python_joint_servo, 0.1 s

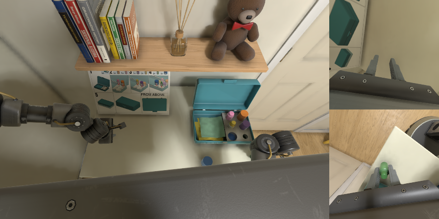R joints -9 4 25 101 64 -99 55, 253 -474 838, 0 0 -100, -61 79 0, 24. L joints 65 35 -117 108 -39 -50 53, 435 221 886, 37 -4 -93, -93 7 -37, 32. Torso joints 940. Base. Head -6 60. Camera 116 -7 1619, 49 -5 -87, -10 -99 0
right.servo_j([-0.162, 0.077, 0.430, 1.755, 1.117, -1.726, 0.957])
right.gripper.move(0.024)
left.servo_j([1.129, 0.613, -2.048, 1.888, -0.675, -0.878, 0.926])
left.gripper.move(0.032)
torso.move(0.940)
base.move(0.000, 0.000, 0.000)
head.move(-0.101, 1.052)

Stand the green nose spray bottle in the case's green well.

right.servo_j([-0.188, 0.116, 0.382, 1.792, 1.120, -1.771, 1.013])
right.gripper.move(0.016)
left.servo_j([1.129, 0.613, -2.047, 1.889, -0.676, -0.880, 0.928])
